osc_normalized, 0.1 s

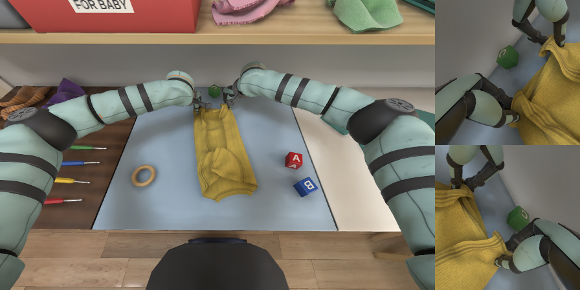R 694 -44 24, 3 0 -100, 87 48 3, 0, tips 13 31 105, 18 43 106, 5 43 106. L 670 80 25, 4 0 -100, -99 11 -4, 0, tips 12 -32 105, 19 -42 106, 3 -41 106. Base. Head 0 40. Camera 233 0 448, 54 0 -84, 0 -100 0

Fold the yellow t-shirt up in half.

[-0.014, -0.003, 0.041, 0.002, -0.031, -0.001, 1.00, 0.000, 0.000, 0.000, 0.000, 0.000, 0.000, 0.000, 0.000, 0.000, -0.016, 0.000, 0.040, 0.000, -0.031, -0.002, 1.00, 0.000, 0.000, 0.000, 0.000, 0.000, 0.000, 0.000, 0.000, 0.000, 0.000, 0.000, 0.000, 0.000, 0.000]
